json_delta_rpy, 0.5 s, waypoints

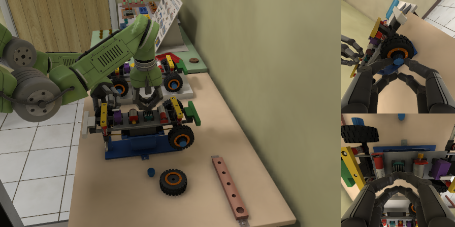R 487 93 164, 2 16 -99, -100 0 -2, 0, tips 18 -3 144, 18 5 145, -18 5 145, -18 -4 145. L 362 192 84, 28 -88 -38, -61 14 -78, 21, tips 19 19 147, 18 -18 146, -18 -8 144, -18 7 144. Base. Camera 431 -670 670, 14 80 -58, 99 -17 0

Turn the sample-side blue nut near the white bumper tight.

{"right": {"position": {"x": -2.3, "y": -0.9, "z": -9.4}, "rotation": {"roll": 0.3, "pitch": 0.6, "yaw": 0.1}, "thumb": {"thumb_x": 0.1, "thumb_y": 28.1, "thumb_z": -19.9}, "index": {"index_x": 0.0, "index_y": -40.6, "index_z": -31.8}, "middle": {"middle_x": 0.0, "middle_y": -41.1, "middle_z": -32.1}, "ring": {"ring_x": 0.0, "ring_y": 40.8, "ring_z": -32.1}}, "left": {"position": {"x": -9.9, "y": -0.5, "z": -7.8}, "rotation": {"roll": -6.2, "pitch": 41.5, "yaw": 6.4}, "grip": 0.21, "thumb": {"thumb_x": 0.0, "thumb_y": 2.4, "thumb_z": -0.2}, "index": {"index_x": 0.0, "index_y": -2.6, "index_z": 0.0}, "middle": {"middle_x": 0.0, "middle_y": -11.0, "middle_z": 2.1}, "ring": {"ring_x": 0.0, "ring_y": 12.3, "ring_z": 2.1}}, "base": {"forward": 0.2, "left": 0.1, "turn_left": 0.0}}
